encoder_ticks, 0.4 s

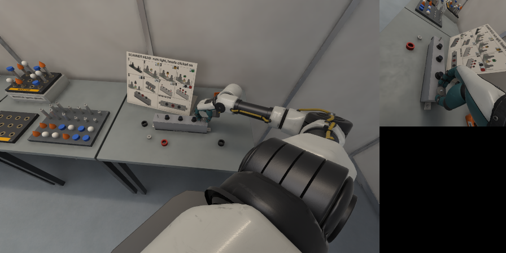R joints -18 64 105 65 -42 -8, 392 -451 916, 0 -1 -100, 94 34 -1, 28, tips 16 25 124, 24 69 126, 7 69 125, -10 40 66, -22 39 60. Torso joints 444. Base. Head -41 53. Camera 46 -55 1539, 45 -40 -80, -66 -75 0
1839,2781,3247,2785,1566,1957,28,16,25,124,24,69,126,7,69,125,-10,40,66,-22,39,60,444,0,0,2048,1579,2648

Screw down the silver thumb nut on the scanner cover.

2031,2718,3090,3052,1286,1402,28,16,25,124,24,69,126,7,69,125,-10,40,66,-22,39,60,444,0,0,2048,1579,2648
